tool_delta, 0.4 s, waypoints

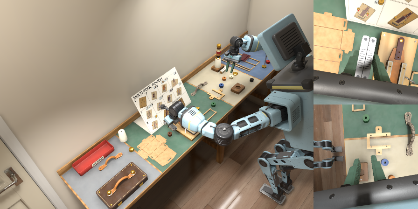R 395 1200 1575, -22 93 -29, -81 -1 59, 25. L -53 1284 1177, -25 92 29, 74 -1 67, 32. Base. Camera 2213, -7 68 73, 99 11 0

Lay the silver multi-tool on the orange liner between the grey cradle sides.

L500500499500500500490 B497444509
